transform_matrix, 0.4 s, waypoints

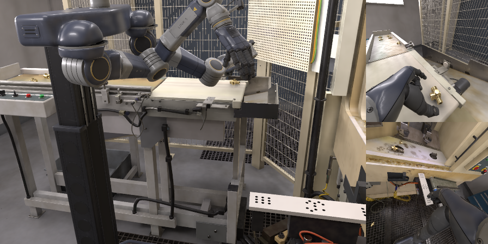R 469 39 1238, -2 18 -98, 77 -63 -13, 96, tips 15 -12 123, 21 106 124, 4 106 125, -13 107 122, -28 104 102. L 387 727 1042, 10 57 -82, 95 -29 -9, 56, tips 15 1 125, 15 -95 126, 6 -44 74, -10 -40 66, -21 -39 60. Camera 556 -975 1480, -24 89 -39, 97 25 -3
right matrix: 0.641 0.767 -0.017 0.469 0.756 -0.628 0.184 0.039 0.131 -0.131 -0.983 1.238; gripper: 0.096; thumb: 0.015 -0.012 0.123; index: 0.021 0.106 0.124; middle: 0.004 0.106 0.125; ring: -0.013 0.107 0.122; little: -0.028 0.104 0.102
left matrix: 0.285 0.953 0.099 0.387 0.772 -0.289 0.566 0.727 0.568 -0.085 -0.818 1.042; gripper: 0.056; thumb: 0.015 0.001 0.125; index: 0.015 -0.095 0.126; middle: 0.006 -0.044 0.074; ring: -0.010 -0.040 0.066; little: -0.021 -0.039 0.060

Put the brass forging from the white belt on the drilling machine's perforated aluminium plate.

right matrix: 0.640 0.768 -0.016 0.469 0.757 -0.627 0.185 0.039 0.132 -0.130 -0.983 1.238
left matrix: 0.285 0.953 0.099 0.390 0.772 -0.290 0.566 0.739 0.568 -0.085 -0.818 1.022; gripper: 0.053; thumb: 0.015 0.000 0.125; index: 0.015 -0.094 0.126; middle: 0.006 -0.044 0.075; ring: -0.010 -0.040 0.067; little: -0.021 -0.039 0.059
